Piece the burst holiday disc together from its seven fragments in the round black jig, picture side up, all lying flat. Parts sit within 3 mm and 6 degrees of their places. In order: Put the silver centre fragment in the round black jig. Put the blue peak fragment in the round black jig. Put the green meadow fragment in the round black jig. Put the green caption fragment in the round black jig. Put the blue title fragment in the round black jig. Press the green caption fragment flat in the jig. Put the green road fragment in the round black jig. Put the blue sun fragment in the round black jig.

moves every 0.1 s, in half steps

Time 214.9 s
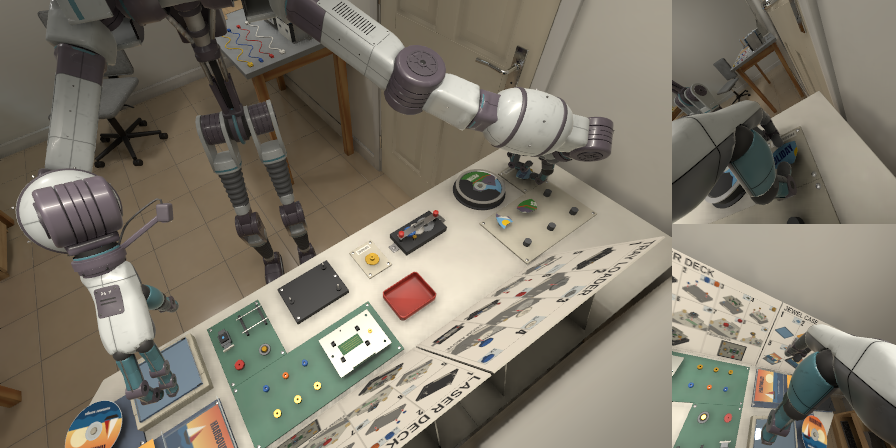C552 R414639300500600500522500402119t521486652i530630654m506630655e327637387 L618709444498600502559502419016t524468633i526416635m508446587e531617439

Lm500499497
L500500500
hold
L500498500
L500496500
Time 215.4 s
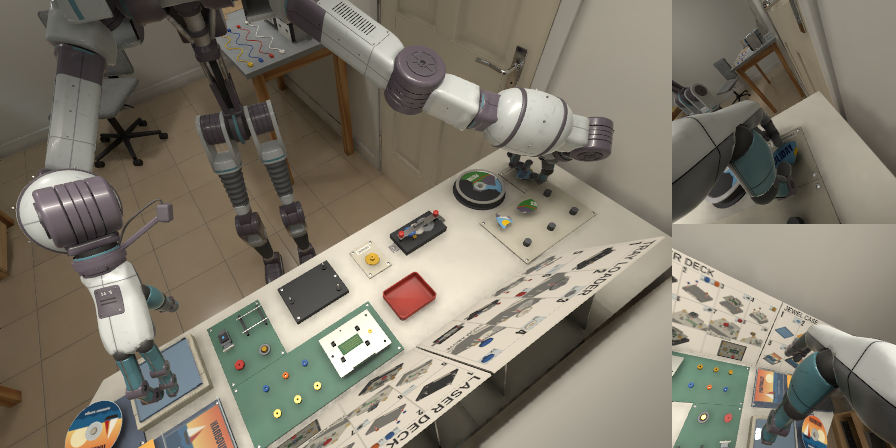C552 R414639300500600500522500402119t521486652i530630654m506630655e327637387 L618709444498600501559502419016t524467633i525416635m508445584e530617439

L500490500
L500486500
hold
L500496500
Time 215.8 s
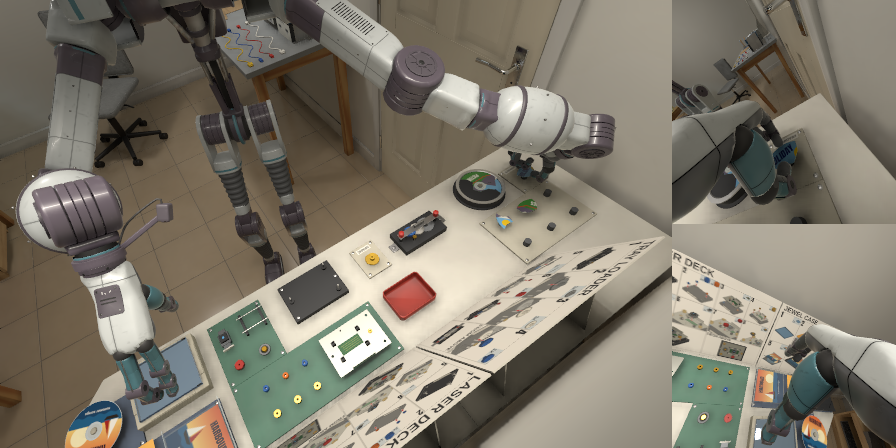C552 R414639300500600500522500402119t521486652i530630654m506630655e327637387 L618707444498600501559502419016t524467633i525416635m508445584e530616438

hold
hold
hold
L500490500
L500482500500504500500
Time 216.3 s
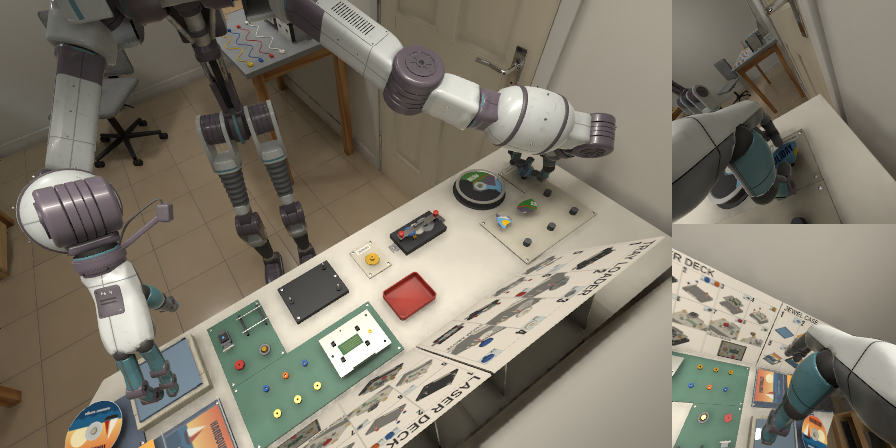C552 R414639300500600500522500402119t521486652i530630654m506630655e327637387 L618706444498600502559502419016t524467633i525416635m508445584e530616437

L495480497501516498500
L490488493501530498500e449504448
L481494489503550500500e423514430
L478496486503564500500
